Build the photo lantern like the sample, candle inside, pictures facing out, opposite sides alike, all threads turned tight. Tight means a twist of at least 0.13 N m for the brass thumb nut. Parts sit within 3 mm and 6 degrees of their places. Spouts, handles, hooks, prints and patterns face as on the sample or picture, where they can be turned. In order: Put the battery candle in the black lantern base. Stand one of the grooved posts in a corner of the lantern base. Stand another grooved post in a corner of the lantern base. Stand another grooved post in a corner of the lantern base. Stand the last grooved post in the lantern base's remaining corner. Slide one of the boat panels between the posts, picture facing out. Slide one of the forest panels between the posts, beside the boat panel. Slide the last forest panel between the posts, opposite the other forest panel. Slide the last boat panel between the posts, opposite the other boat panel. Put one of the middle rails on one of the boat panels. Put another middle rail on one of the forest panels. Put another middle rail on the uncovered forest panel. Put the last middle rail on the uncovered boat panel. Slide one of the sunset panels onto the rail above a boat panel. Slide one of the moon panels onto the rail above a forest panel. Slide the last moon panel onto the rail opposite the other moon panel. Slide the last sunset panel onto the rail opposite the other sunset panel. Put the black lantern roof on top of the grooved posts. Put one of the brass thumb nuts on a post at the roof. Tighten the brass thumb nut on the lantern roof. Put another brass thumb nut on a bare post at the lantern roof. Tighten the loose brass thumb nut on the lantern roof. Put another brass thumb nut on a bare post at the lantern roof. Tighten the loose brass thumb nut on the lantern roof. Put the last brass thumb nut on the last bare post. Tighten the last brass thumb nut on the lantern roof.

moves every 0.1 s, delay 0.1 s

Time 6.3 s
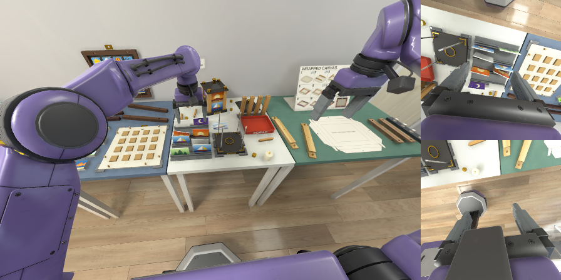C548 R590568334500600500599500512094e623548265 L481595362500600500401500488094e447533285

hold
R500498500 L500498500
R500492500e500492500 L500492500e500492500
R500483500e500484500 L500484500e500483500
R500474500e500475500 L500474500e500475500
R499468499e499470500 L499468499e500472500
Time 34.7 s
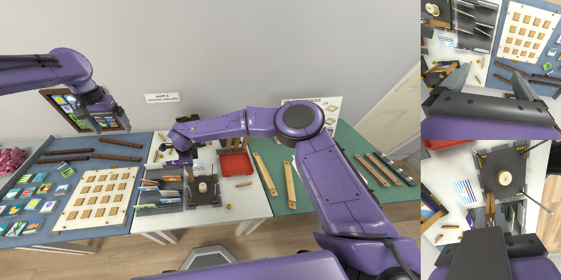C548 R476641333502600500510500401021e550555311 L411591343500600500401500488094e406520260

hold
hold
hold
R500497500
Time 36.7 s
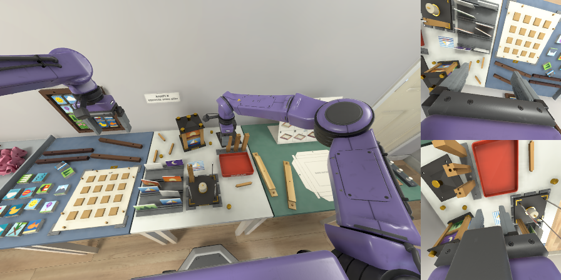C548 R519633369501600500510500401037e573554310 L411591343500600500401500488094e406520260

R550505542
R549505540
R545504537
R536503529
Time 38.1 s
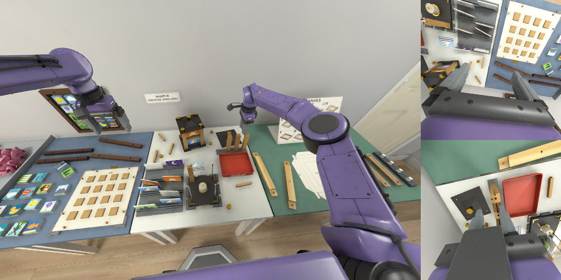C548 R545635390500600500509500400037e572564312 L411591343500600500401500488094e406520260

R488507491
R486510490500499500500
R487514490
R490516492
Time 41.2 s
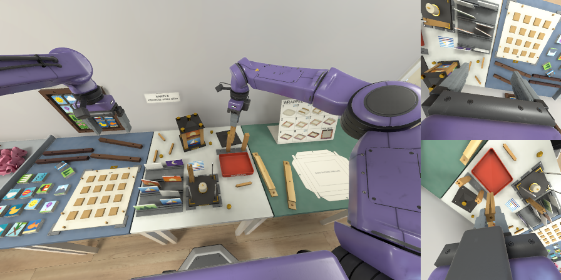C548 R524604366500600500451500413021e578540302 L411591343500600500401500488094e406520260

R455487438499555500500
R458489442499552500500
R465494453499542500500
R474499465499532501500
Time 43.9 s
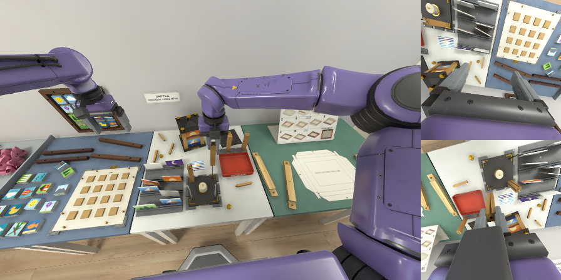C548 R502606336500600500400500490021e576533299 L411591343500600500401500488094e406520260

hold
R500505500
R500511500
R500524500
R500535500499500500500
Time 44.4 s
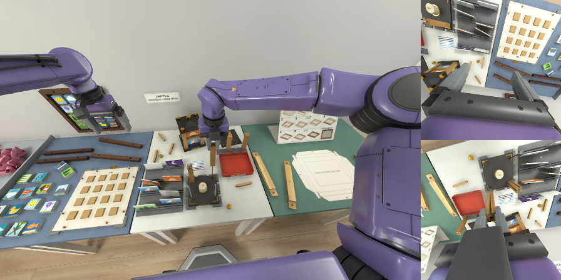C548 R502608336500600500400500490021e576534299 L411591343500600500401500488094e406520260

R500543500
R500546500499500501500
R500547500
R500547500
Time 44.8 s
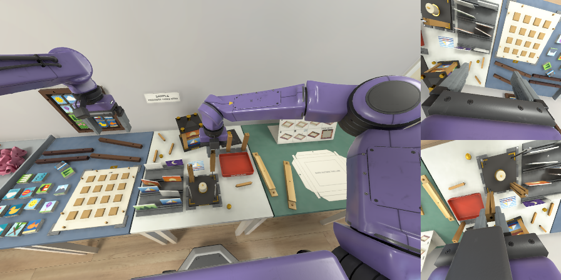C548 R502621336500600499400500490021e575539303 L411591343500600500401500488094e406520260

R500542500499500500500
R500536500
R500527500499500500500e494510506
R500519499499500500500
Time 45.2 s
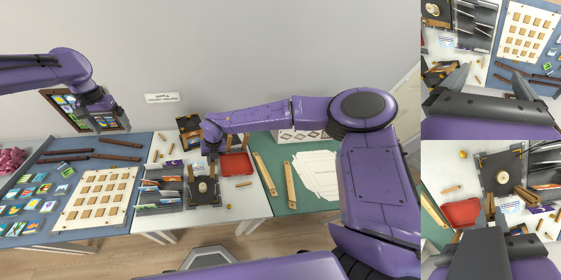C548 R502636336499600498400499490021e573547307 L411591343500600500401500488094e406520260

R500511499
R500507499
hold
hold
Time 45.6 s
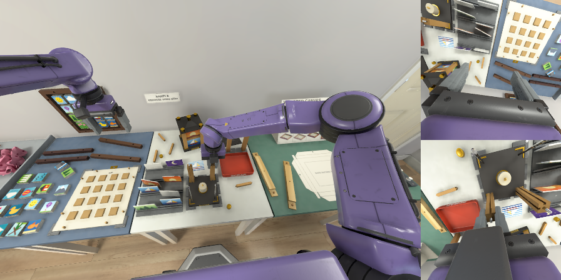C548 R502641336499600497400499490021e572549308 L411591343500600500401500488094e406520260

hold
R500501499499500500513
hold
hold
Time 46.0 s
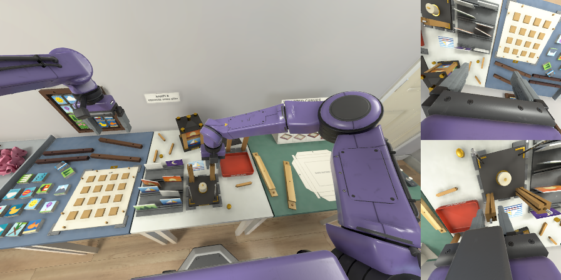C548 R502642336500600497400499490034e571549308 L411591343500600500401500488094e406520260

hold
R500497500
R501492500
R501484502
R503474503
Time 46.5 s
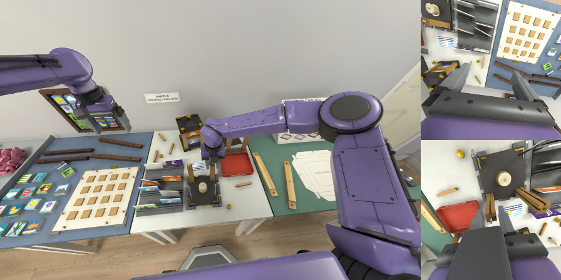C548 R502641336500600496400499490034e572549308 L411591343500600500401500488094e406520260

R507469509500500500503
R513468519501500500500
R521477531
R529489542
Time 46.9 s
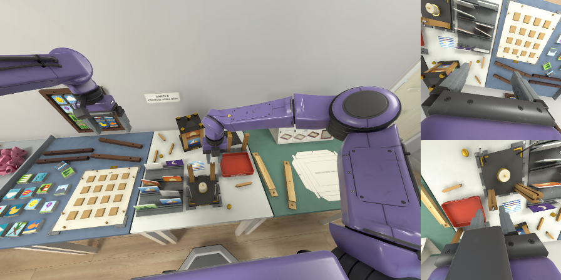C548 R504632339499600497400499490037e574545306 L411591343500600500401500488094e406520260

R534501549501500500500
R537508554
R538510555
R538511555501500499500
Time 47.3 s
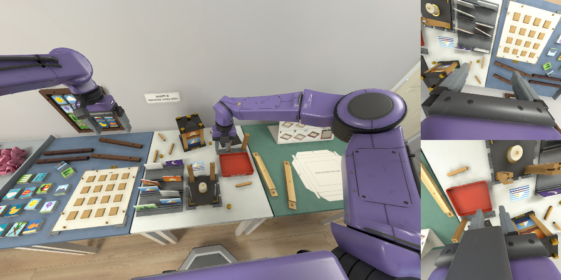C548 R514630354499600498400499490037e577547306 L411591343500600500401500488094e406520260

R536511552502499499500
R532511547
R525509537
R517507525
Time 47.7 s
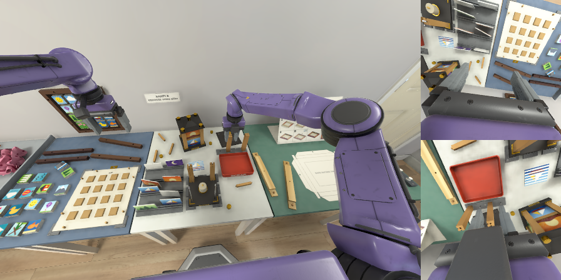C548 R527633372500600499401500490037e576553309 L411591343500600500401500488094e406520260

R510504514
hold
R501501502501500500500
hold
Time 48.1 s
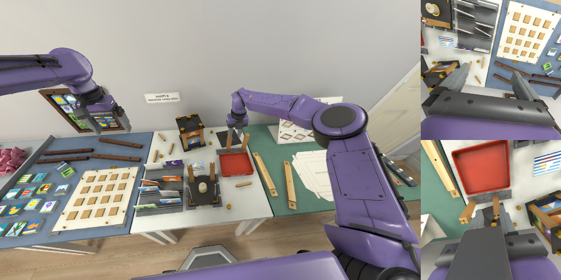C548 R532635379500600499401500490037e574557310 L411591343500600500401500488094e406520260

hold
hold
R497501503
R495502507
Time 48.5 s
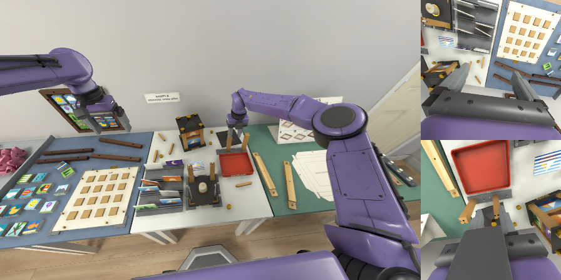C548 R531635379500600500401500489037e574557310 L411591343500600500401500488094e406520260

R491506511
R489509514
R489514513
R492517510
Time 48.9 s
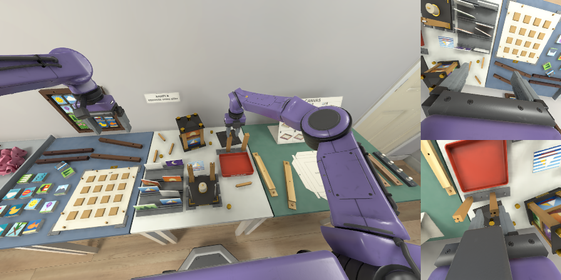C548 R529638383500600500401500489037e570560312 L411591343500600500401500488094e406520260

R495517506
R498516502
R500511501
R500508500
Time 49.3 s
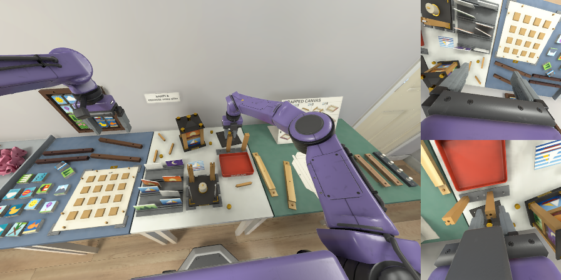C548 R527643384500600499401500489037e565565313 L411591343500600500401500488094e406520260

hold
hold
hold
R500500500500500500481
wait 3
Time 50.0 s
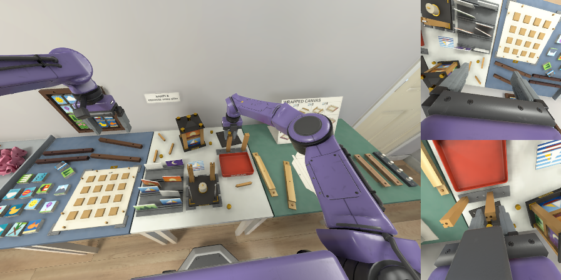C548 R527645385500600500401500489037e565566314 L411591343500600500401500488094e406520260

hold
hold
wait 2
R500496499
R500490499
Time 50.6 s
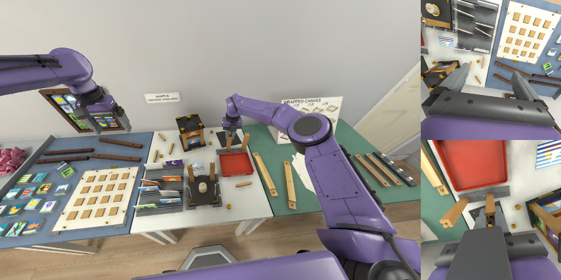C548 R527645385500600500401500489021e565566314 L411591343500600500401500488094e406520260

R500479498500499500500
R499470495500497500500
R496463485500491500500
R492461473500484500500
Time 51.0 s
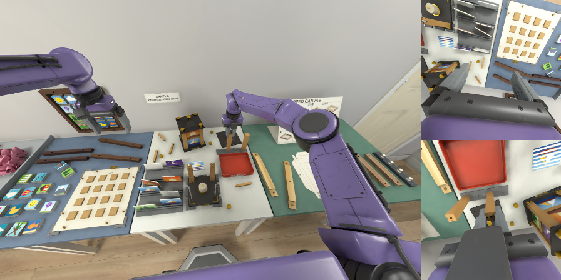C548 R527638384500600500401500487021e566563313 L411591342500600500401500488094e406520260

R488462458500475500500
R485465447500469500500
R483467440500464500500e526463480
R481469437500462500500
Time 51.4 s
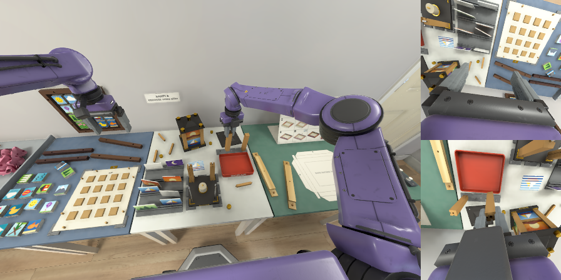C548 R522625370500600500408500460021e574551309 L411591343500600500401500488094e406520260

R481469435499461500500
R481470435499461499500
R481469435499461499500
R481470435499461499500
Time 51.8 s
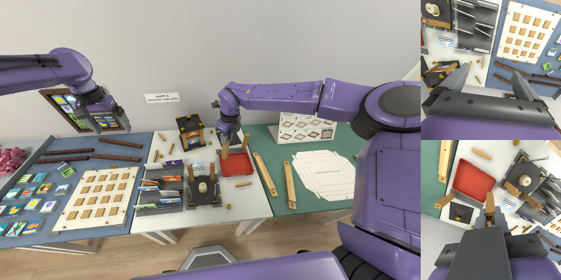C548 R516615348500600501435501424021e582540301 L411591343500600500401500488094e406520260

R481469435499461500500
R481470435499461500500
R482472438499463500500
R483476443499465500500
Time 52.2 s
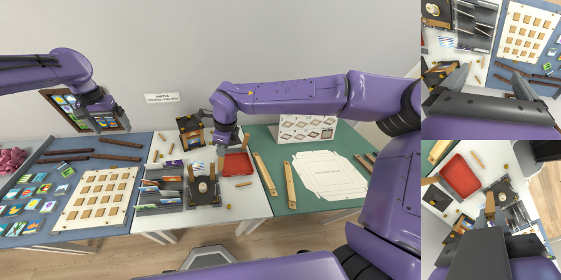C548 R510604327500600501476501403021e585533295 L411591343500600500401500488094e406520260

R487483454499472500500
R490491466499479500500
R494498480499488500500
R497502491
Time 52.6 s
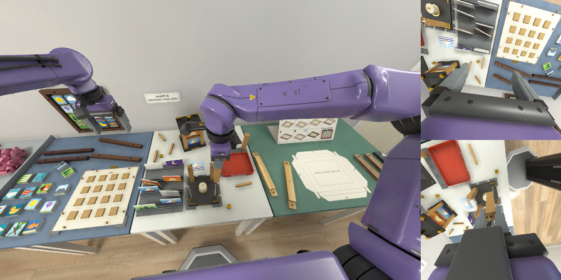C548 R505599311500600501507501400021e586529292 L411591343500600500401500488094e406520261

hold
hold
hold
hold
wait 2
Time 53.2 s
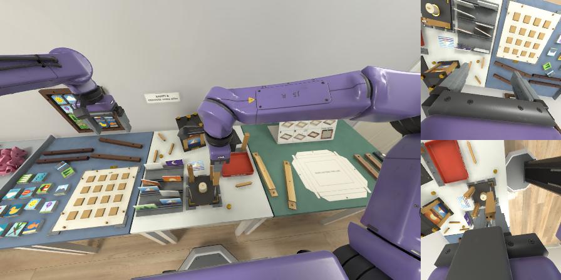C548 R505599310500600500510500401021e586530292 L411591343500600500401500488094e406520260

R500500500
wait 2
R500501499
R500504499500499499500
R500506500
R500507500499499498500
R500507500
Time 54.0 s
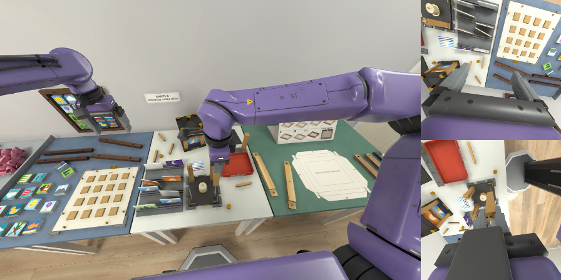C548 R505601310501600500511500401021e585530292 L411591343500600500401500488094e406520260

R500507500
R500507500
R501507500
R501507500
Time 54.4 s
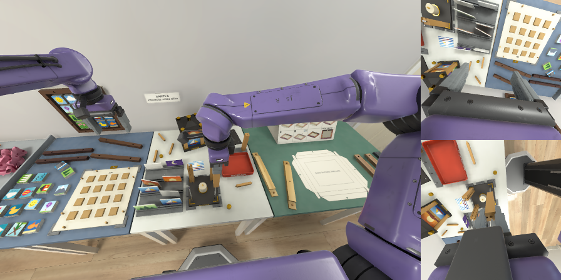C548 R505603310502600499511499401021e584530293 L411591343500600500401500488094e406520260

R501507500
R501507500
R501507500
hold
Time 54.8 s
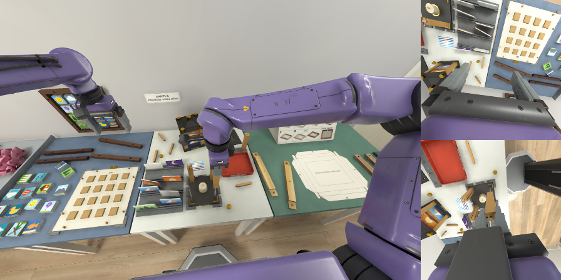C548 R505606310501600499511499401021e584531294 L411591343500600500401500488094e406520260

hold
hold
R500501500
R500505500
R500512500
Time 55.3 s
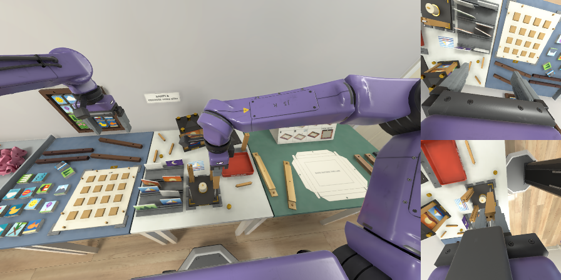C548 R505606310501600499511499401021e584532294 L411591343500600500401500488094e406520260

R501524500
R501535500e495509509
R500543500
R500546500501500501500
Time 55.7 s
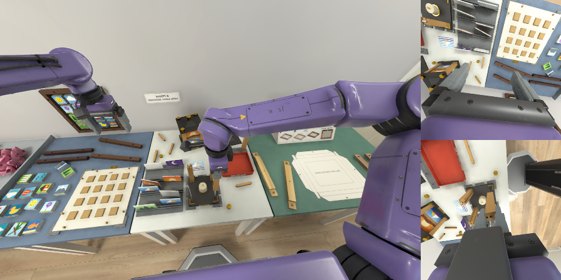C548 R505613310502600499511499401021e583534297 L411591343500600500401500488094e406520260

R500547500
R500546499
R500542500500500501500
R500536500500500502500
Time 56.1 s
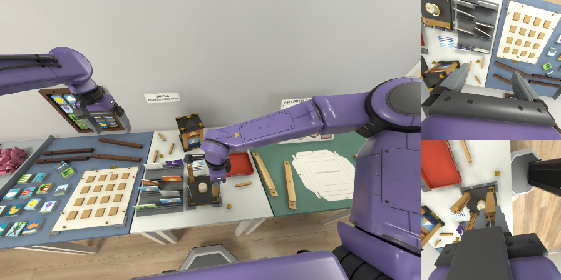C548 R505629310501600500511500401021e580539301 L411591343500600500401500488094e406520260

R500526500
R500519500
R500511500500500501500
R500507500
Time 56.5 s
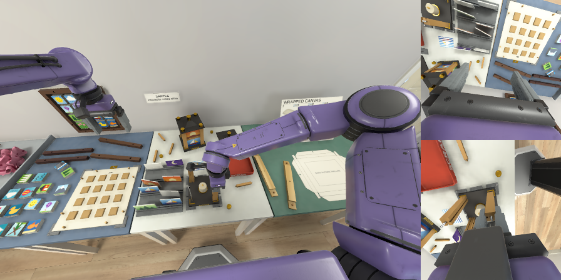C548 R505640310500600500511500401021e578544305 L411591343500600500401500488094e406520260

hold
hold
R500500500500500500500
hold
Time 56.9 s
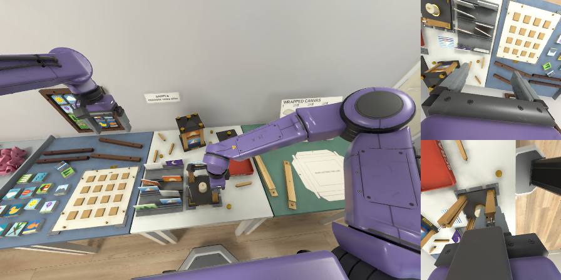C548 R505641310499600500511500401021e578545305 L411591343500600500401500488094e406520261

hold
hold
R500500500500500500513
hold
hold
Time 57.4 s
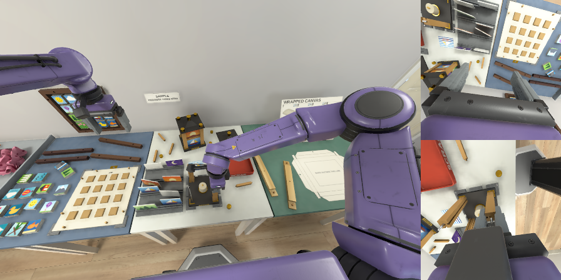C548 R505641310500600500511500401030e578545305 L411591343500600500401500488094e406520260

hold
hold
R500497500
R501493500500500501500
R502483501
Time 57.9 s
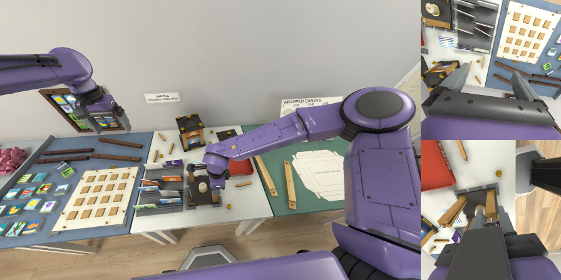C548 R505641310500600500511500401034e578545305 L411591343500600500401500488094e406520260

R503474504500500501503
R508468512500501500500
R514469521500503500500
R523478533500504500500
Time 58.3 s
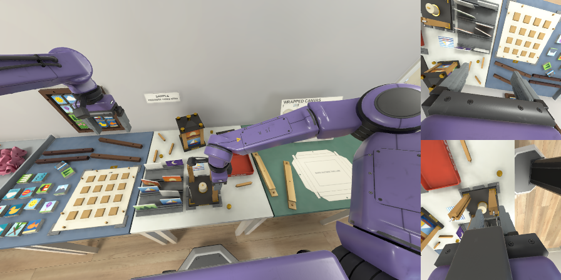C548 R506632312499600500511500401037e582542303 L411591343500600500401500488094e406520260

R529488542500505500500
R534497549500506499500
R535503553500506499500
R536505554500507499500
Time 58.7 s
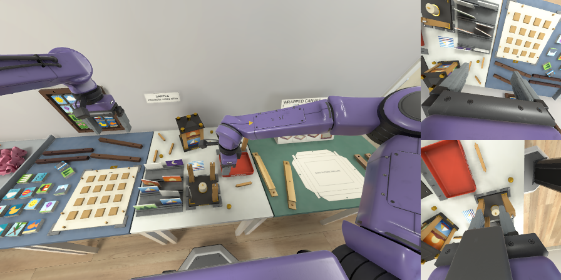C548 R516628327499600500504500400037e589541299 L411591343500600500401500488094e406520260

R536506554500506499500
R536506553501506499500
R536506553501506500500
R536506553501506500500
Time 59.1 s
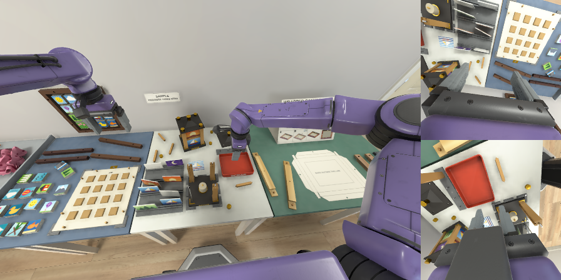C548 R528630345499600499497499400037e592545299 L411591343500600500401500488094e406520260

R536505554501507500500
R536506553500507499500
R536506553500507499500
R535506553501506499500
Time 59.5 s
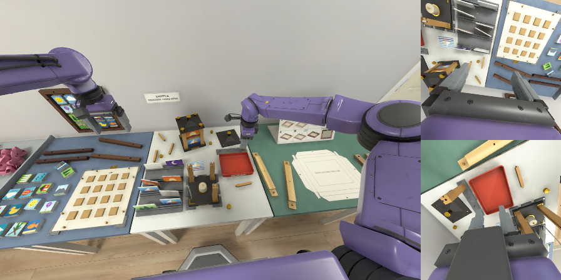C548 R541632363499600499489499401037e592549302 L411591343500600500401500488094e406520260

R535506553501506500500
R532506549501505500500
R528505543501505500500
R520504532501504499500
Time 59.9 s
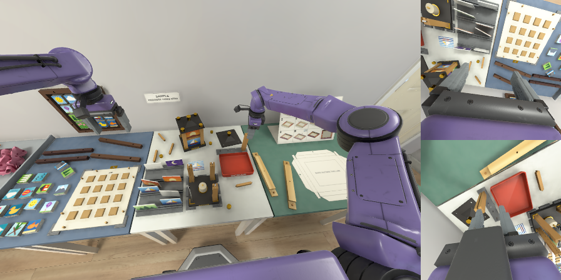C548 R552634381499600499482499402037e587556306 L411591343500600500401500488094e406520260

R513503521
R506502511
hold
hold
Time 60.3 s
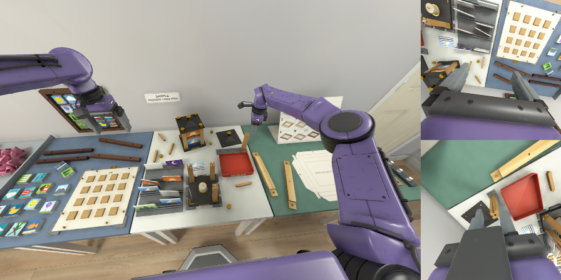C548 R557635388500600500479500402037e581561310 L411591343500600500401500488094e406520260

hold
hold
R498501500500498500500
R497501500500496500500
R493502499500492500500
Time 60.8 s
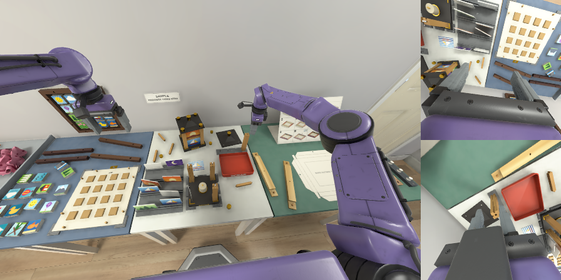C548 R557635388500600500480500402037e581561310 L411591343500600500401500488094e406520260

R491503499500488500500
R488506498500485500500
R488508498500484500500
R490512498500486500500
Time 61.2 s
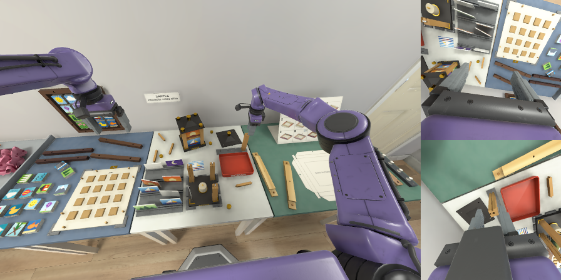C548 R554637388500600500494500400037e580562310 L411591343500600500401500488094e406520260

R493515499500490500500
R496517499
R498516500
R499513500
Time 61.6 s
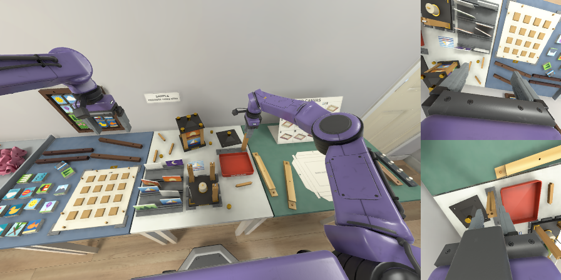C548 R551642387500600500505500400037e579564311 L411591343500600500401500488094e406520260

R500509500
hold
hold
R500500500
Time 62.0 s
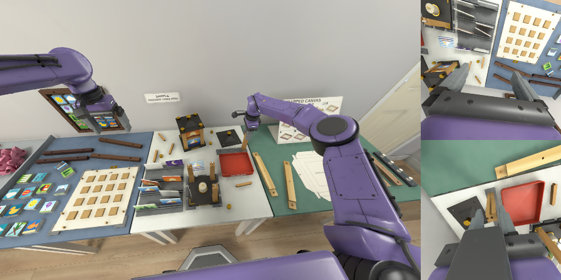C548 R551645387500600500505500400037e578566311 L411591343500600500401500488094e406520260

R500500500500499500481
hold
hold
hold
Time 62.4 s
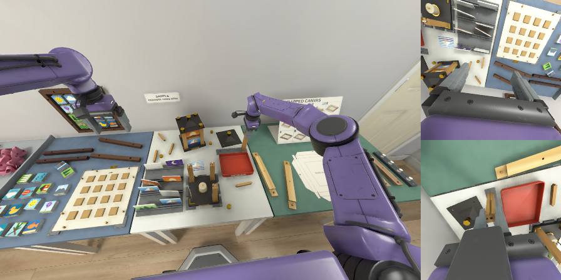C548 R551645387500600500506500400021e578566312 L411591343500600500401500488094e406520260

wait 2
R500495500
R499489500
R498478498
R496469495
R489462488
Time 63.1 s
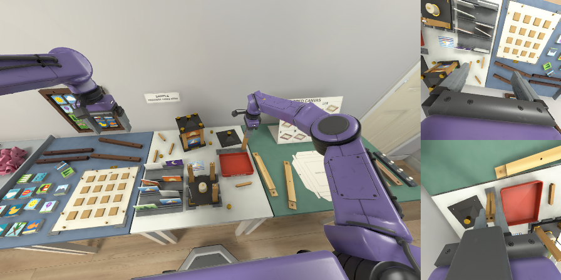C548 R551642387500600500506500400021e578564311 L411591342500600500401500488094e406520260

R482461479
R473463469
R466466462
R461469457e507468485
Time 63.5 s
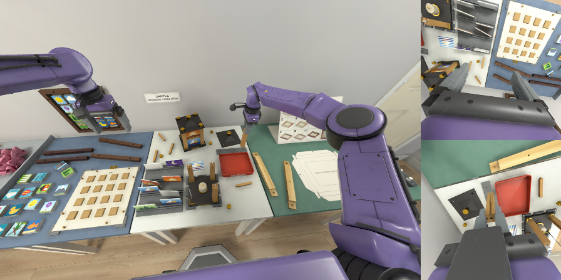C548 R546629381500600501506501400021e582555308 L411591343500600500401500488094e406520260

R459470455499499500500
R459470454
R459470454
R459470454
